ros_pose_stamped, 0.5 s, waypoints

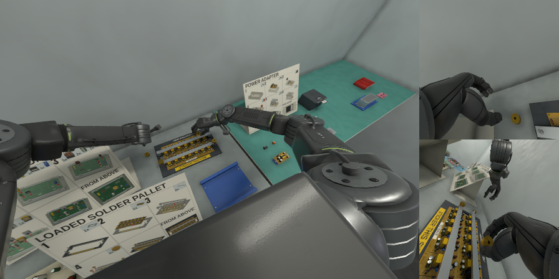R 545 -151 909, 13 34 -93, 34 87 36, 17, tips 12 24 104, 19 53 105, 5 56 105, -9 36 47, -18 35 42. L 595 130 938, 11 8 -99, -85 -52 -14, 42, tips 13 -12 105, 20 -67 105, 5 -67 106, -8 -34 55, -18 -33 50. Base. Camera 120 -30 1498, 52 -23 -83, -40 -92 0
right_pose: {position: {x: 0.5446, y: -0.1510, z: 0.9094}, orientation: {x: 0.183, y: 0.966, z: 0.181, w: 0.032}}
right_gripper: {position: 0.0175}
right_thumb: {thumb_x: 0.0120, thumb_y: 0.0244, thumb_z: 0.1041}
right_index: {index_x: 0.0195, index_y: 0.0529, index_z: 0.1046}
right_middle: {middle_x: 0.0055, middle_y: 0.0560, middle_z: 0.1048}
right_ring: {ring_x: -0.0087, ring_y: 0.0361, ring_z: 0.0467}
right_little: {little_x: -0.0184, little_y: 0.0352, little_z: 0.0425}
left_pose: {position: {x: 0.5946, y: 0.1296, z: 0.9384}, orientation: {x: -0.870, y: 0.489, z: -0.031, w: 0.061}}
left_gripper: {position: 0.0417}
left_thumb: {thumb_x: 0.0125, thumb_y: -0.0123, thumb_z: 0.1045}
left_index: {index_x: 0.0197, index_y: -0.0666, index_z: 0.1053}
left_middle: {middle_x: 0.0053, middle_y: -0.0665, middle_z: 0.1056}
left_ring: {ring_x: -0.0085, ring_y: -0.0340, ring_z: 0.0550}
left_little: {little_x: -0.0177, little_y: -0.0325, little_z: 0.0498}
base: {forward: 0.0000, left: 0.0000, turn_left: 0.000}

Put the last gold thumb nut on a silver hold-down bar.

right_pose: {position: {x: 0.5786, y: -0.2245, z: 0.8793}, orientation: {x: 0.276, y: 0.961, z: 0.009, w: 0.003}}
right_gripper: {position: 0.0022}
right_thumb: {thumb_x: 0.0150, thumb_y: 0.0510, thumb_z: 0.0931}
right_index: {index_x: 0.0176, index_y: 0.0409, index_z: 0.1006}
right_middle: {middle_x: 0.0050, middle_y: 0.0410, middle_z: 0.0988}
right_ring: {ring_x: -0.0088, ring_y: 0.0363, ring_z: 0.0464}
right_little: {little_x: -0.0181, little_y: 0.0349, little_z: 0.0428}
left_pose: {position: {x: 0.5977, y: 0.1399, z: 0.8641}, orientation: {x: -0.881, y: 0.473, z: -0.002, w: 0.002}}
left_gripper: {position: 0.0419}
left_thumb: {thumb_x: 0.0121, thumb_y: -0.0130, thumb_z: 0.1045}
left_index: {index_x: 0.0197, index_y: -0.0667, index_z: 0.1054}
left_middle: {middle_x: 0.0053, middle_y: -0.0661, middle_z: 0.1056}
left_ring: {ring_x: -0.0085, ring_y: -0.0340, ring_z: 0.0551}
left_little: {little_x: -0.0182, little_y: -0.0326, little_z: 0.0491}
